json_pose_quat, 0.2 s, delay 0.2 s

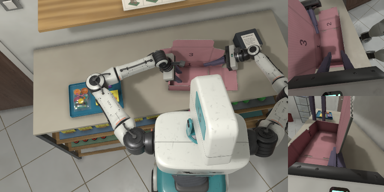R 559 -106 885, 3 87 -49, 100 -3 2, 2. L 451 49 945, 10 -38 -92, -99 2 -12, 40. Base. Camera -185 132 2240, 38 7 -92, 2 -100 -7
{"right": {"position": [0.559, -0.106, 0.885], "rotation": [0.348, -0.614, -0.605, -0.369], "gripper": 0.002}, "left": {"position": [0.451, 0.049, 0.945], "rotation": [0.096, 0.677, -0.708, 0.177], "gripper": 0.040}, "base": [0.000, 0.000, 0.000]}

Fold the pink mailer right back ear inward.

{"right": {"position": [0.560, -0.107, 0.882], "rotation": [0.346, -0.614, -0.606, -0.369], "gripper": 0.000}, "left": {"position": [0.418, 0.021, 0.897], "rotation": [0.195, 0.672, -0.692, 0.175]}, "base": [0.000, 0.000, 0.001]}
